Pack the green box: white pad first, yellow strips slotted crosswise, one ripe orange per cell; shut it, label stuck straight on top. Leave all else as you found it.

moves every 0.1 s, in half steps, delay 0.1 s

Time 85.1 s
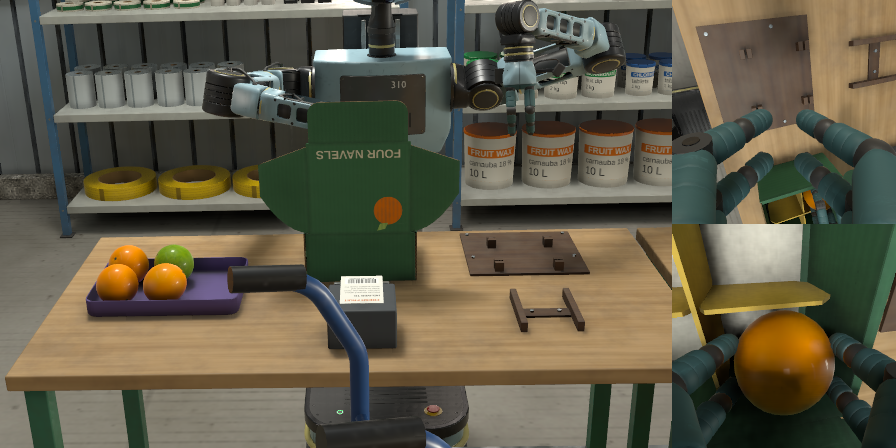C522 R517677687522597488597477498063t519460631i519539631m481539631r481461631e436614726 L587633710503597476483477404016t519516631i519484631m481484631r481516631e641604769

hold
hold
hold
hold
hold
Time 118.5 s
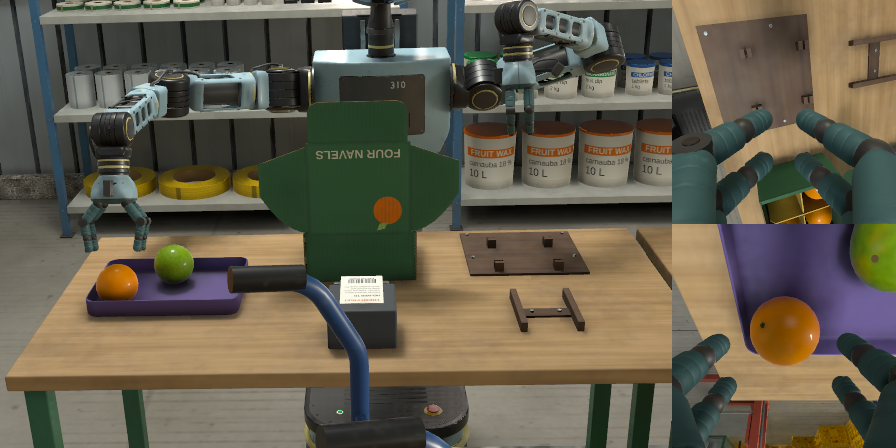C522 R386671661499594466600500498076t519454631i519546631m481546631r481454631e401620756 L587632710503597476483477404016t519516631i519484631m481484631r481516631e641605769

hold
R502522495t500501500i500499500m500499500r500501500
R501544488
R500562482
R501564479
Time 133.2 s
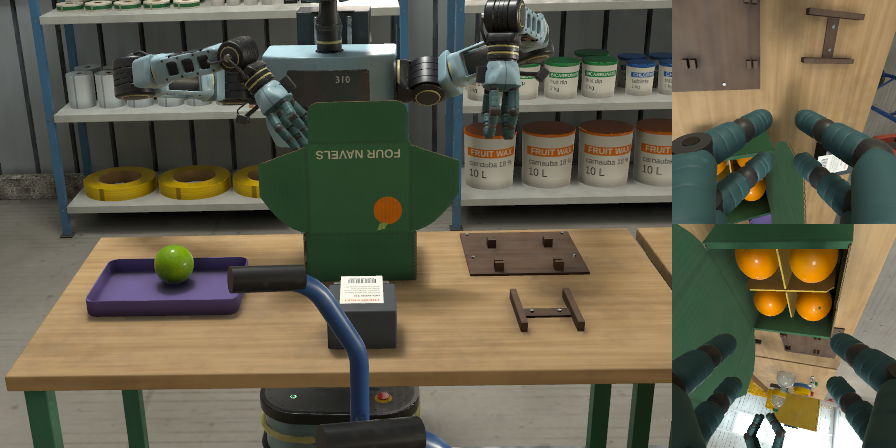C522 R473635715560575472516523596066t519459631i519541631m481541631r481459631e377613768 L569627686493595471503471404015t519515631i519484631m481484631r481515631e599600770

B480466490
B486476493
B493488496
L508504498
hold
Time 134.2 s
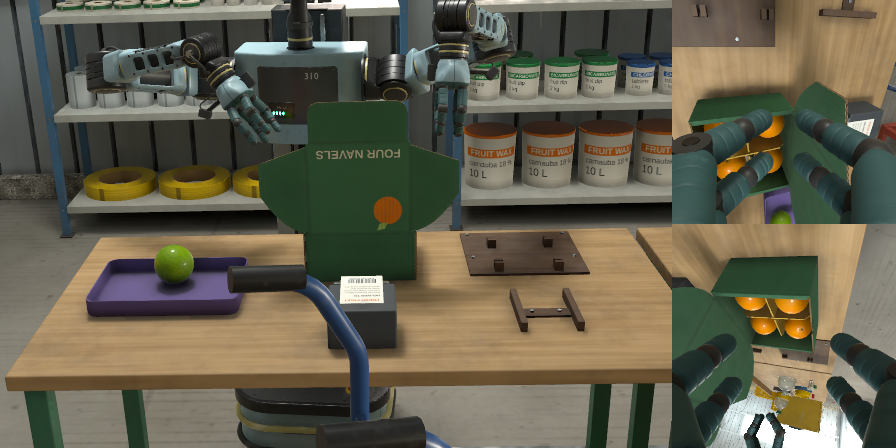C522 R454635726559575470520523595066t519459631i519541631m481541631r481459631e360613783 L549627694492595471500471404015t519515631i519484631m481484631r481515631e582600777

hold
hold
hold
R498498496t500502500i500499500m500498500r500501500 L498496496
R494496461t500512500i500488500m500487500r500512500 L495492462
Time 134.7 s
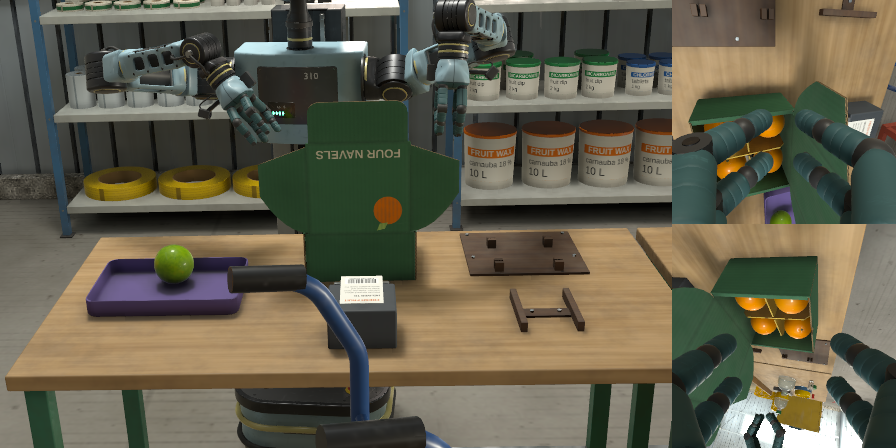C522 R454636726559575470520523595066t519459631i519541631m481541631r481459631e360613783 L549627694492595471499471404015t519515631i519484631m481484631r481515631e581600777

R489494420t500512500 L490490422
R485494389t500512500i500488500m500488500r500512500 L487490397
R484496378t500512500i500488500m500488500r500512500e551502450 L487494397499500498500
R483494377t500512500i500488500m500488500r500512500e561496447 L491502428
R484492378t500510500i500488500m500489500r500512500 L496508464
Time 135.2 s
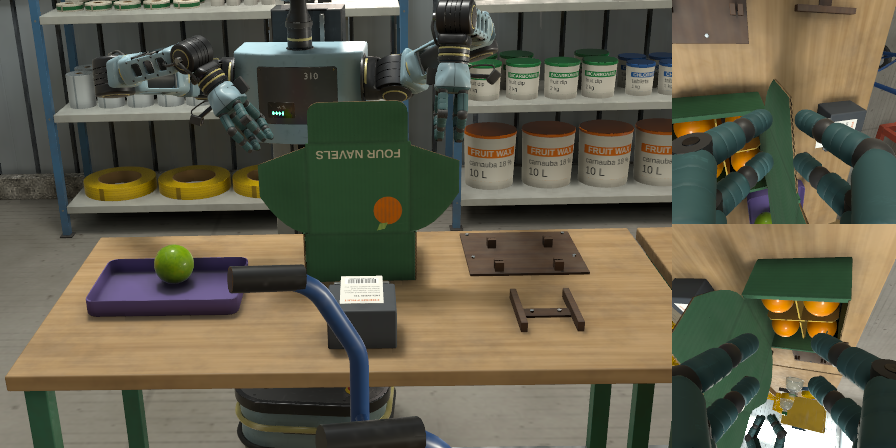C522 R452635707559576471519522596032t519477631i519525631m481525631r481474631e366614776 L547626677492596472499472404015t519515631i519484631m481484631r481515631e570596766

R485490380t500503499i500493498m500495499r500507498
R487492384t500503500i500496500m500497500r500505500
R488502394t500504499i500494498m500495498r500506498
R489512411t500508497i500488496m500488496r500512496
R492514444t500501500i500497500m500498500r500502500
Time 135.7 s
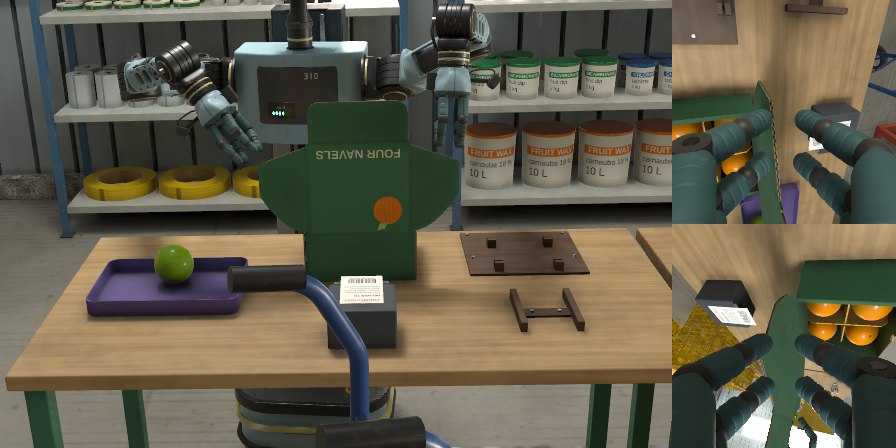C522 R449634682559575471519522596012t519486630i519514630m481515630r481486630e383614765 L547627674493595471499471404015t519515631i519484631m481484631r481515631e566597763

R496508473t500497502i500504502m500503502r500496502
R496502493496502502500
hold
hold
hold
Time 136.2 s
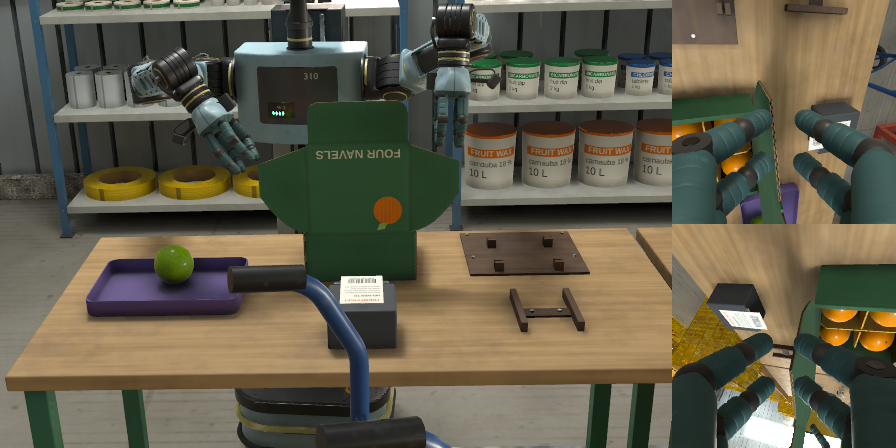C522 R449635676558575470519523595015t519484631i519515631m481515631r481485631e390615762 L547627675493595471499471404015t519515631i519484631m481484631r481515631e566597763

R504504503 L497504504
R510510502 L497510504
R519524502 L497520504
R528536502e511512495 L496528502
R535546503e511516495 L496536502
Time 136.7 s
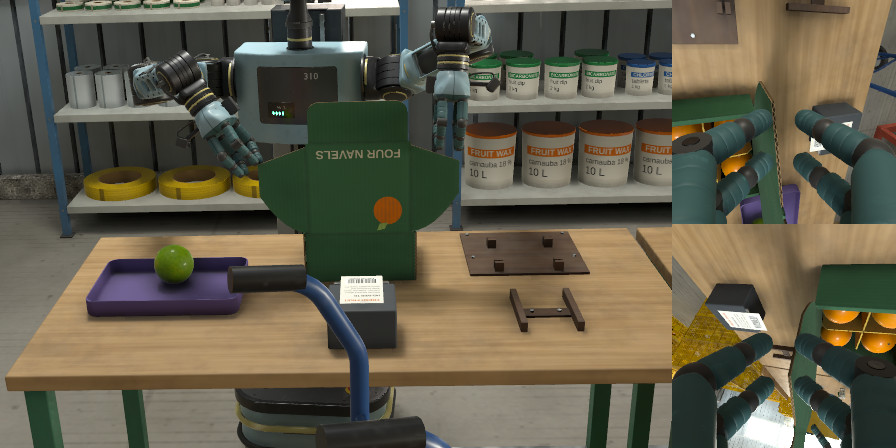C522 R451638676558576470520523595015t519484631i519515631m481516631r481484631e390615762 L547629675493595471499471404015t519515631i519484631m481484631r481515631e567597763

R538550504e511518495 L495542503
R539550503 L496546504
R538548504 L496544504
R526534503 L496532504
hold
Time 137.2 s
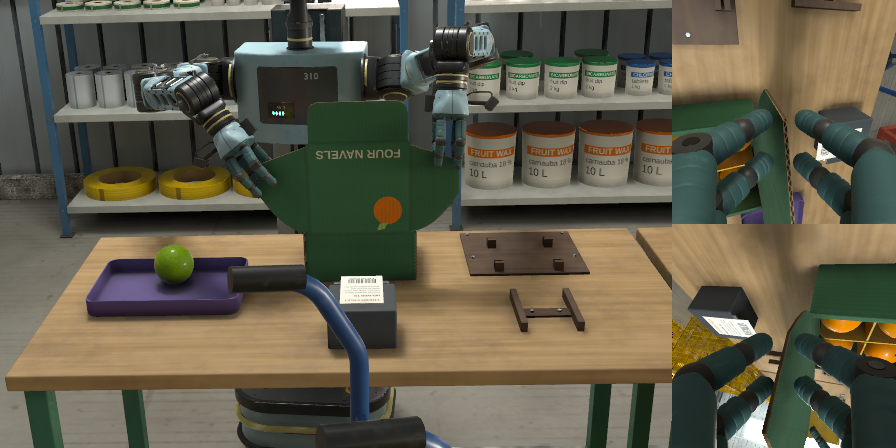C522 R459648676558576470519523595015t519484631i519516631m481516631r481484631e392619760 L546639674493595471499471404015t519515631i519484631m481484631r481515631e570600763

R502504504
hold
hold
hold
R499498512502514499500t500505500i500495500m500495500r500505500 L498498510503484501500t500495500i500505500m500505500r500496500
R502498521505528497500 L496496518505468502500
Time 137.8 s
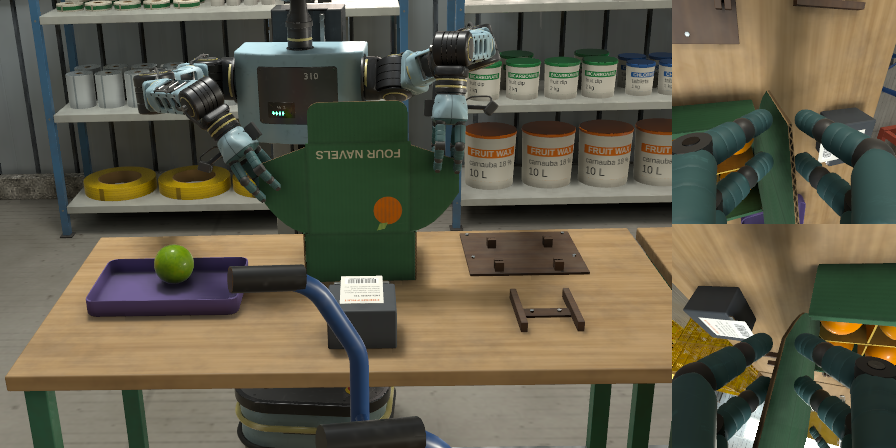C522 R460650676558576470519523595015t519484631i519516631m481516631r481484631e393620760 L546640675493595471499471404015t519515631i519484631m481484631r481515631e570601764

R502498530507536496500t500503499i500497499m500497499r500503499 L495496525508458503500r500496500
R503498532507540496500t500506498i500491497m500492497r500509497 L494496528510454502500t500496498i500506498m500505498r500495498
R504498531507540496500t499501500i500499500m500499500r500501500e476472514 L494498528510454502500t500499500i500501500m500501500r500499500e488484499
R506498530507540496500 L492498524510452502500m500501500
R508498530507540496500t500504498i500497499m500495498r500503499 L490496525510454502500m500501500
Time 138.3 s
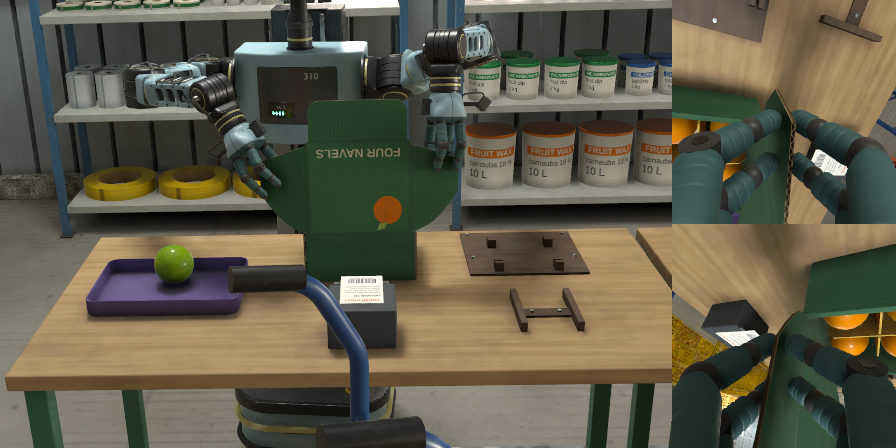C522 R461650680551576460542519589003t519489631i519508630m481511630r481492630e386617763 L545640679499597475526476406004t519511631i519490630m481489631r481510630e570599764

R511498530507540496500t500508496i500492496m500491496r500508496 L488496526509454504500m500502500
R512498530507542496500t500506497i500495497m500494497r500505497 L487498527509454504500t500497499m500503500
R515498530506542495500t500504498i500499499m500495498r500501499 L485498528508452507500t500497498
R517498530505542493500t500505499i500499500m500494498r500501500 L481498529508452507500t500496498m500503499
R520498530505540493500t500507497i500496498m500491496r500505498 L480498528506452508500m500503499
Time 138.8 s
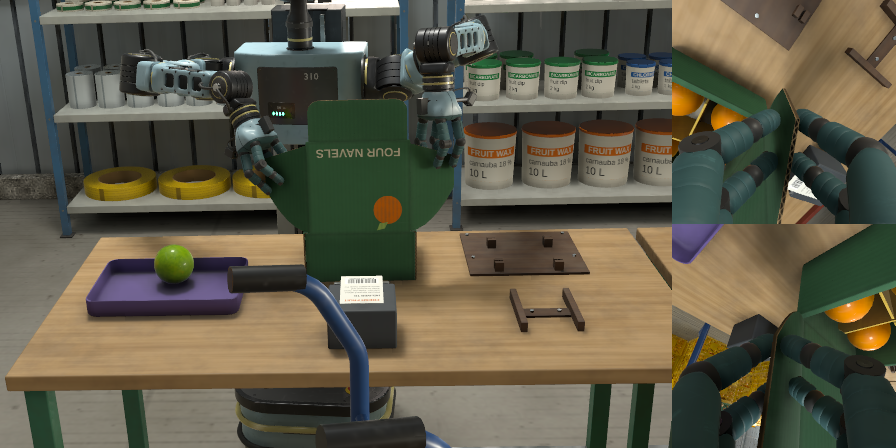C522 R463650686539577450567513573000t519489631i519506629m481510630r481493629e384610765 L544640683503598482557483420007t519513632i519489631m481488632r481511631e569597765

R521500530504540491500t500508497i500493498m500490496r500508497e522470500 L478498529504454509500t500495498m500503499
R521500530503542492500t500507497i500495498m500491497r500506497 L478500529503454510500m500503499
R523502529500542491500t500505498i500496498m500493497r500505498 L477502529501454511500
R523502529497542490500i500497499m500494498r500504499 L477502529501452511500t500495498
R527504527495540489500t500504499i500498499m500495498r500502499 L474502529497454513500e514508506
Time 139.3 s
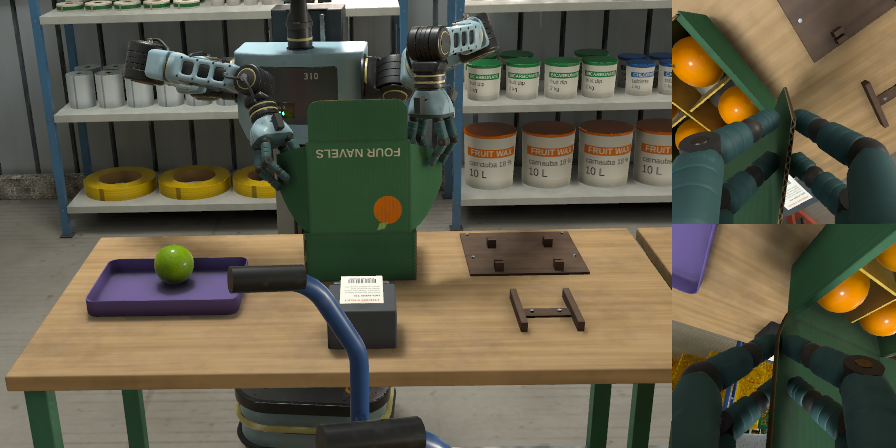C522 R467650691527576441586508550000t519490630i519505629m481509630r481494629e388604766 L540640689502599486582490443006t519511631i519489631m481489631r481511631e570596766

R526506525493540490500t500503499i500499500m500496499 L474504529495454512500
R529508526493542490500m500497499r500501499 L474506529493454513500t499496499
R530510525490542489500t500502499i500501500m500498499r500501500 L474508529490454512500t499497499
R529512523487542491500t500501499m500499499r499500500 L472510529487456511500m500503498
R529514523482542491500 L472512529485456510500
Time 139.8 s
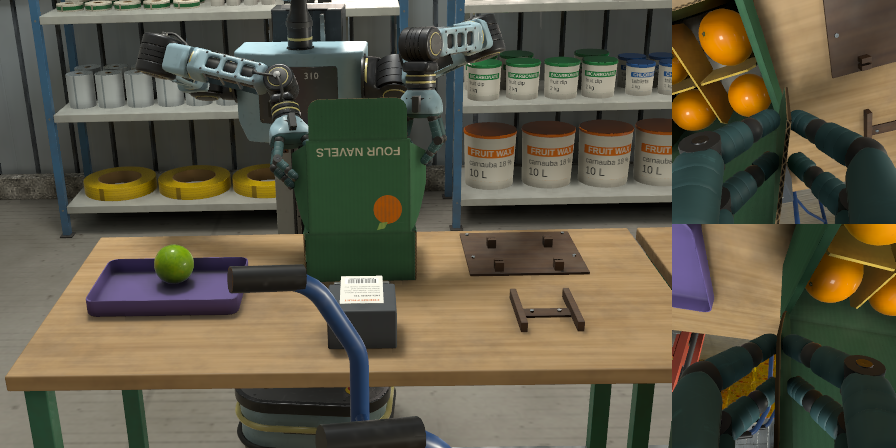C522 R473652696513572432598503522000t519490631i519506629m481509630r481492630e397601764 L535642695499598482597496474004t518510631i519489631m481489631r481511631e574597770

R528518524480542492500t500502499i500499499r500502499e570496492 L472516529480458510500
R528522524476540492500t500505498i500495498m500494497r500506497e572502493 L474520533476460510500
R521528525470532493500t500507497i500492496m500491496r500510495e567504496 L478528538471468510500t500498500
R516534528463524494500t500508497i500491496m500490495r500511495 L485534541464476509500e546542538
R510540529457514495500 L491542545459486507500t501499500e554566542
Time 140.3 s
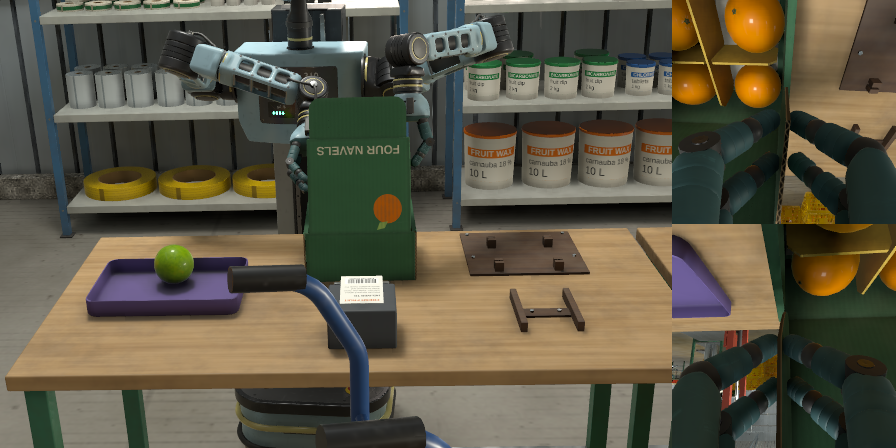C522 R479655700495560420600498493000t519491630i519506629m481509629r481493629e410600763 L530646700500594467600501504004t518509630i519489631m481490631r481511631e580599776

R505542529456506497500 L493544544458494505500m500502500e555578544
R502532521468502498500t500506498m500491496r500509496 L495532531468498503500
Rr500508496
Rt500505498i500493497m500492497
Rt500504498i500494497m500493497r500506497
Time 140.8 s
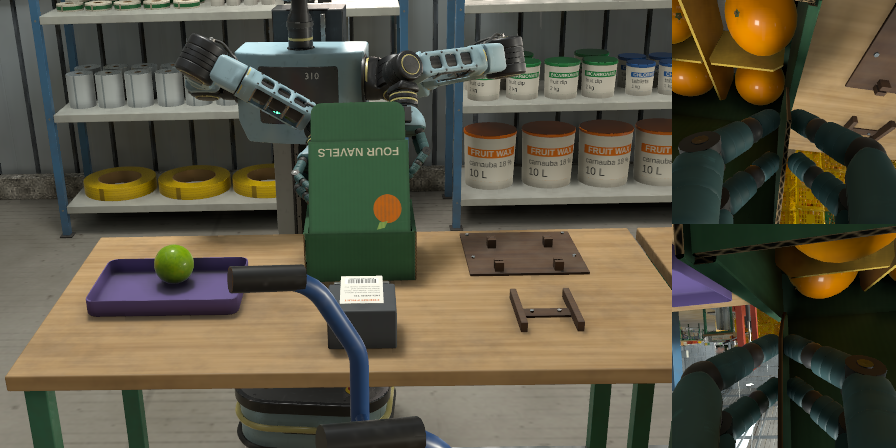C522 R480662704491538408599493488000t519491630i519506629m481508629r481493629e419603762 L529653707500583444599506509004t519510631i519489631m481490631r481511631e589611783

Rt500504499i500495498m499494498 L497498504
Rt500503499m499495498r500505498
Rt500506498i500491496m499490496r500509496 Lt500512500i500488500m500489500r500512501
Rt500508497i500489495m499488495r500511495 Lt500524499i500479500m500476499r500520500
Rt500508496r500512494 Lt500525498i500482500r500518500
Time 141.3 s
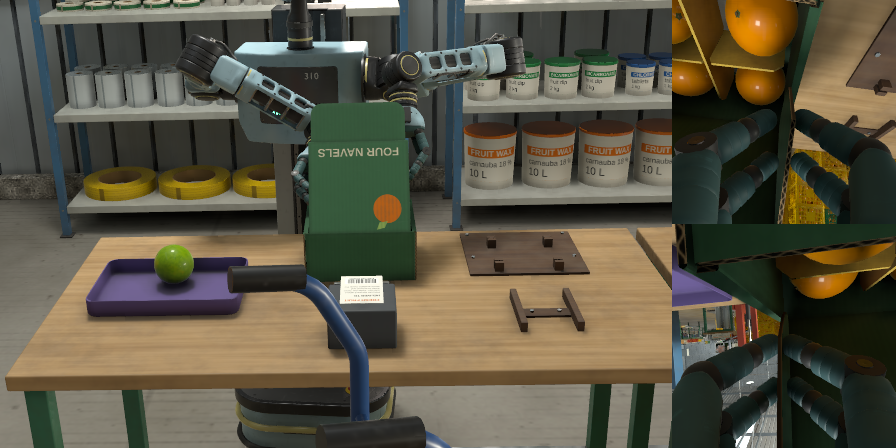C522 R480662704491538408599493488000t519491630i519506629m481508630r481493629e419603762 L528653707500583444599506509017t519517631i519484631m481485631r481516631e590611784

Rm499489495 Lt500513499m500487500
Lt500501500m500496500
Rm499489495 Lt500496501
L499500503500502500500m500501500
L500504504498504496500
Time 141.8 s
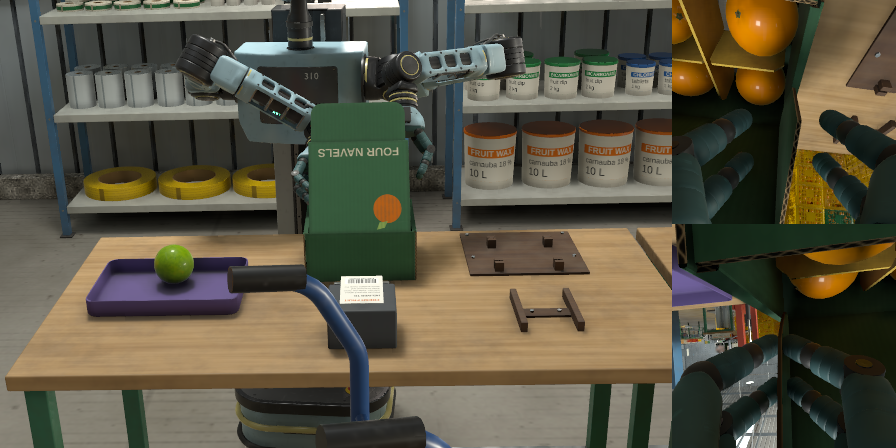C522 R480662704491538408599493488000t518491630i519506629m481508630r481494629e419603762 L528653707500583444599506509046t519532631i519469631m481468631r481531631e590611784

L502510508496510493500
L504516509493514490500
L505518511492516488500
L506520513491518487500e513534513
L506522513490520485500e512532514
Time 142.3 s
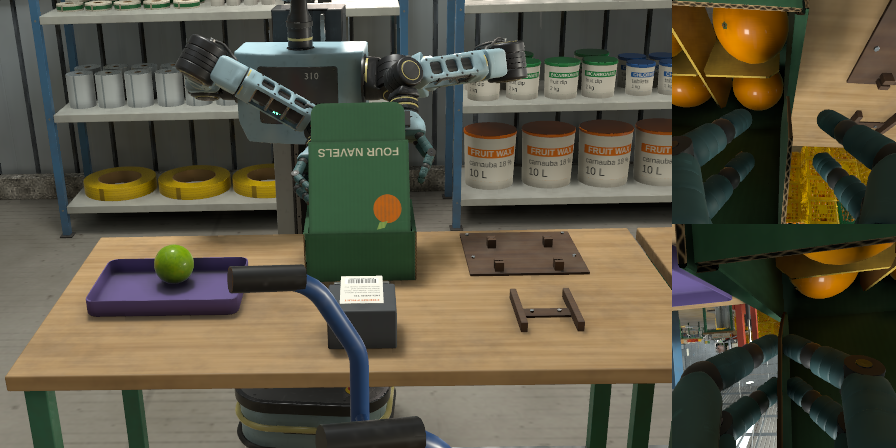C522 R480662704491538408599493488000t518491630i519506629m481508630r481494629e419603762 L529656708500581441600501500046t519531631i519469631m481469631r481531631e591614785

L508522512490520485500
L507522510490518485500
L507522510491518487500
L504522509492516488500
Rt501507497i499489494m499489495r499511494 L505524506493514490500
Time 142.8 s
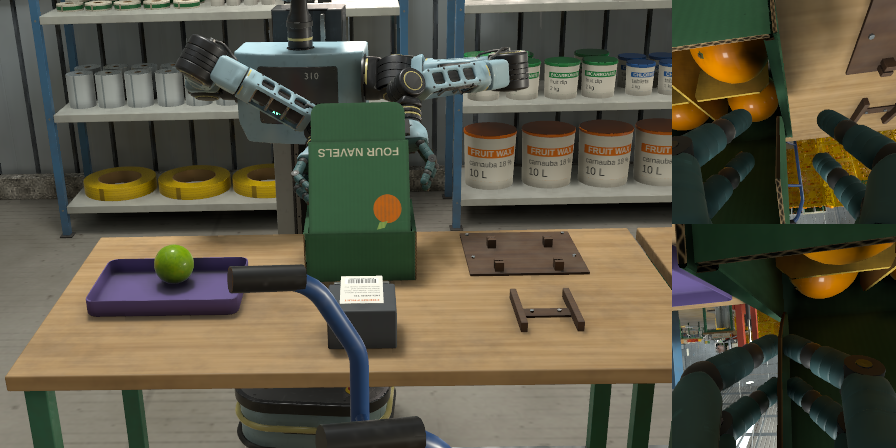C522 R480662704491538408599493488000t518491630i519506629m481508630r481494629e419603762 L531661710499577436599490487046t519531631i519469631m481469631r481531631e593620789

L504528503494512492500
L504530498495508494500
L504534494
L503536492499502498500
L501534493
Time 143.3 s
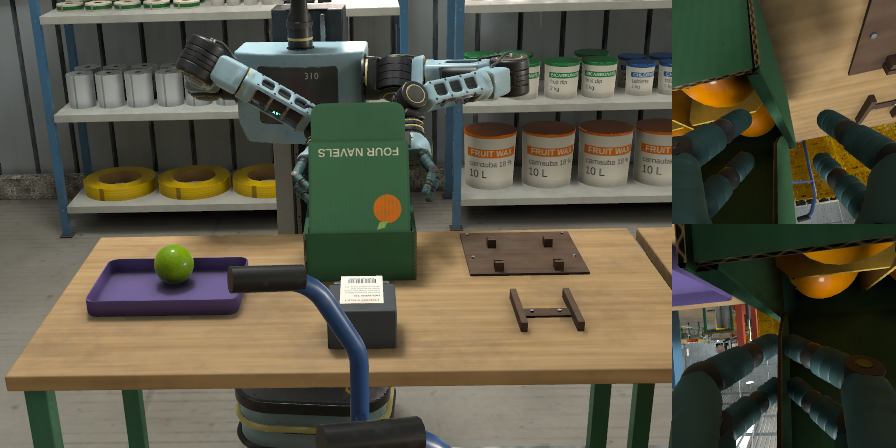C522 R480662704491538408599493488000t519491630i519505629m481508630r481494629e419603762 L532668709499574433597484481046t519531631i519469631m481469631r481531631e594623791

L497528495
L495520498
L489510501e498506487
L487504502e496504487
L484500504
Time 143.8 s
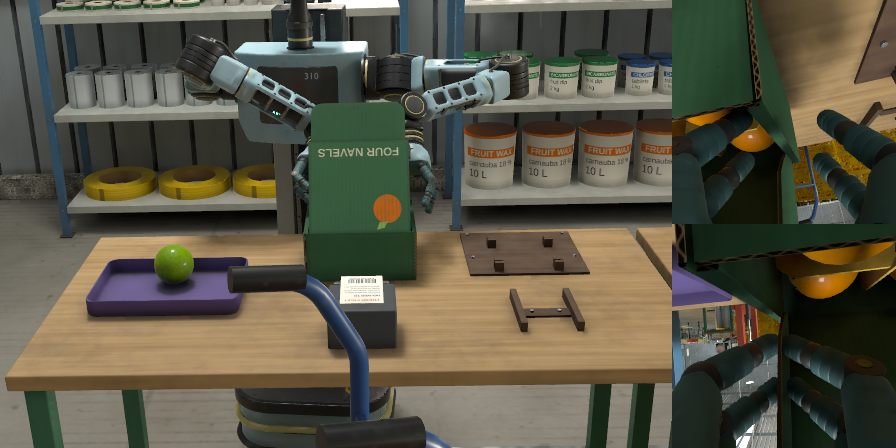C522 R480662704491538408599493488000t519491630i519505629m481508630r481494629e419603762 L531672708499574433597484480045t519531631i519470631m481469631r481531631e594623789

L483498502i500498500
L481496503i500497500
L483496502i500496500
L483496502
L486498503i500495501
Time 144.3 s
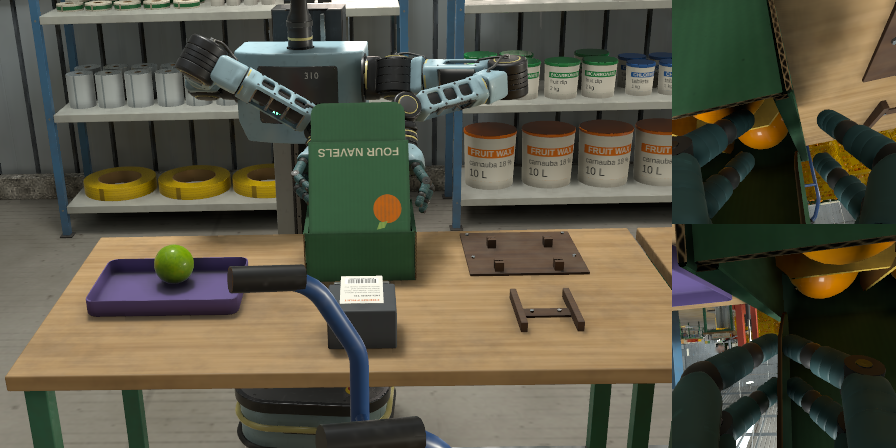C522 R480662704491538408599493488000t519491630i519505629m481508630r481494629e419603762 L528672708498575433597484480044t519531631i519471630m481469631r481531631e593623786

hold
Li500495501
hold
Li500495501
hold
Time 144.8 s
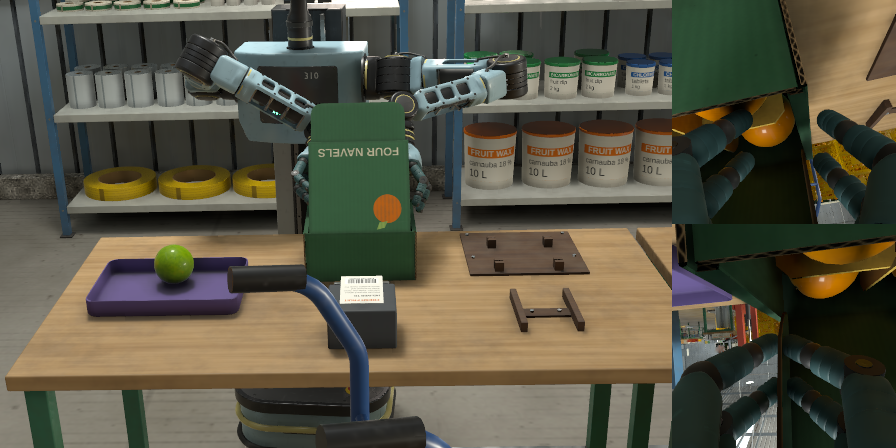C522 R480662704491538408599493488000t519491630i519505629m481508630r481494629e419603762 L527672708498575433597484480045t519531631i519470631m481469631r481531631e592622785

L497498504t500506500i500489501m500494500r500506500
L499484516501502497500t500514500i500478500m500486500r500514500
L501466529503506496500i500476499
L504450545504512494500i500480498
L507438555506518490500i500498499
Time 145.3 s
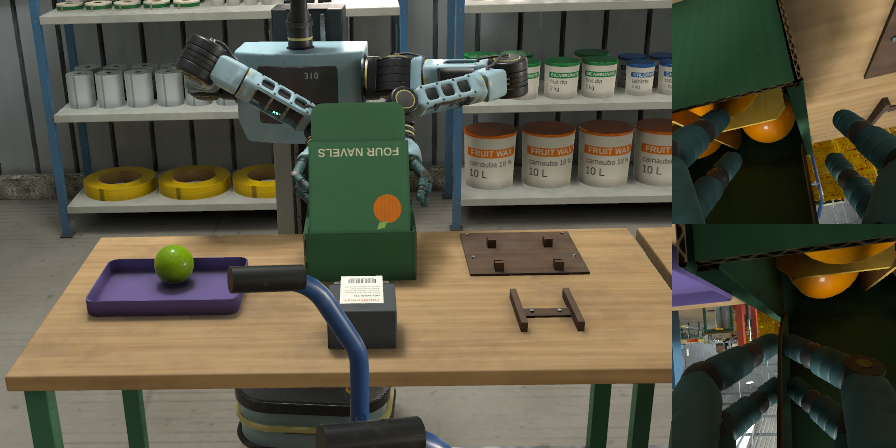C522 R480662704491538408599493488000t519491630i519505629m481508630r481494629e419603762 L527669711498575434596484478077t519544631i519450631m481457631r481542631e593622786

L507432559508522489500i500506500
L506426557510524488500i500508501
L499416552512526487500
L490402543513530485500
L482386531513536482500i500502500
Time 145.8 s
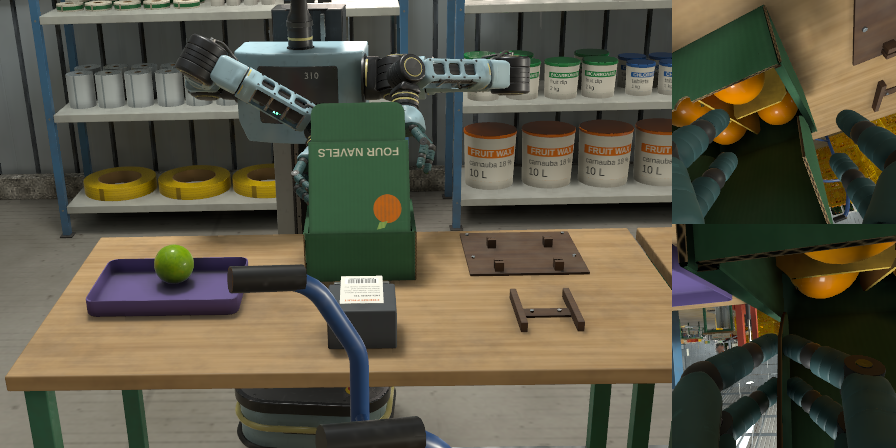C522 R480662704491538408599493488000t519491630i519505629m481508630r481494629e419603762 L528654722494580440590478462075t519545631i519454631m481455631r481545631e596624794

Rt500506498i499488494m499489495r499512494 L475372521515540481500e479434462
L470364517517540480500e471420454
L470362515517542480500e462412454
L468370507517542480500e455414455
L467382496517542480500
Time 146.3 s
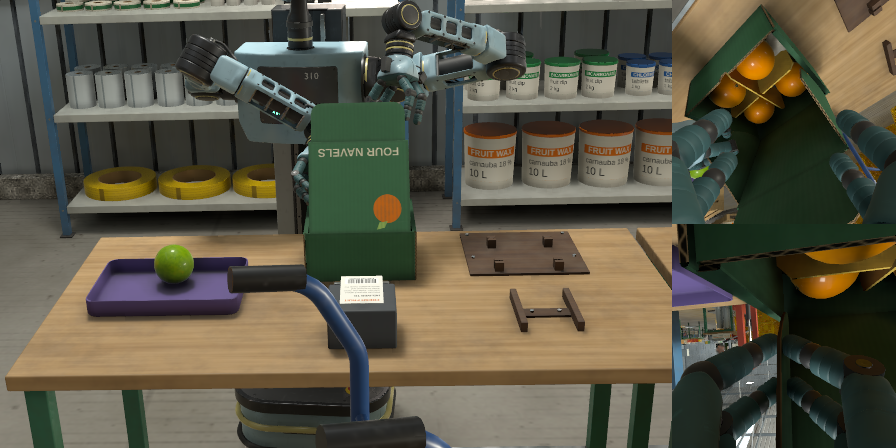C522 R480662704491538408599493488000t519491630i519505629m481508630r481494629e419603762 L523627726490587452572473436074t519545631i519455631m481455631r481545631e591611787

L466398481516544479500
L464412464516546479500
L462432441518550478500
L459450418519552475500
L457472396521554474500
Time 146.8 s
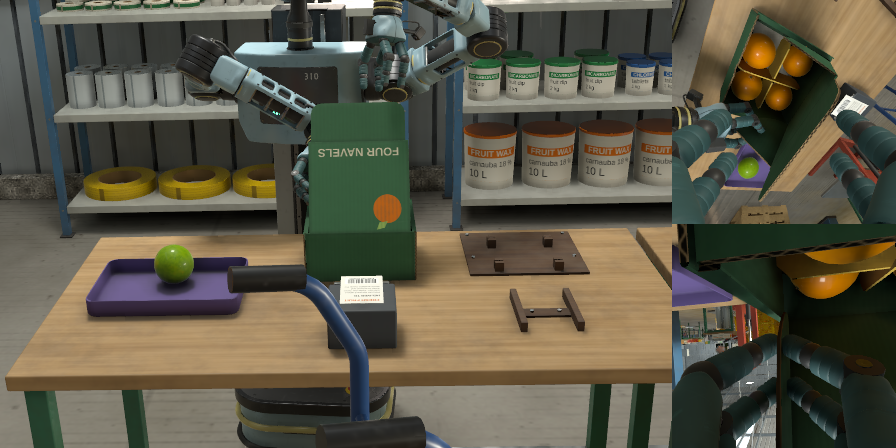C522 R480662704491538408599493488000t519491630i519505629m481508630r481494629e419603762 L516608719490594468542475413074t519545631i519455631m481455631r481545631e578595776

L455488384521554474500
L459504386517550476500
L464518402514542479500
L474540435508530485500
L486554467
